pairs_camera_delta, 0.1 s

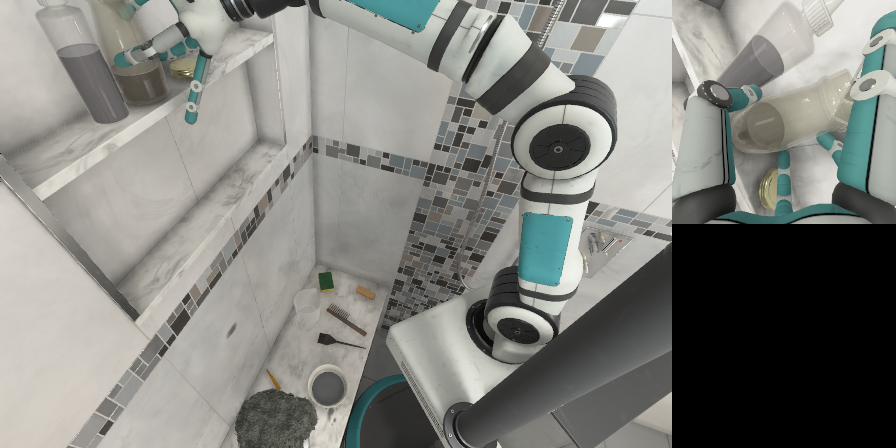R -293 -263 483, -93 32 17, -13 -73 67, 90, tips 0 -53 147, 113 -37 129, 31 43 147, -31 43 147, -113 -37 129. Camera 1400, 3 -68 -74

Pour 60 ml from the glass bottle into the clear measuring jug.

position x=-1 y=+0 z=+0 rotation rx=+0.0 ry=-0.1 rz=+0.1 grip=+1 thumb thumb_x=+0 thumb_y=+0 thumb_z=+0 index index_x=+0 index_y=+1 index_z=+0 middle middle_x=+0 middle_y=+0 middle_z=+0 ring ring_x=+0 ring_y=+0 ring_z=+0 little little_x=+0 little_y=+1 little_z=+0
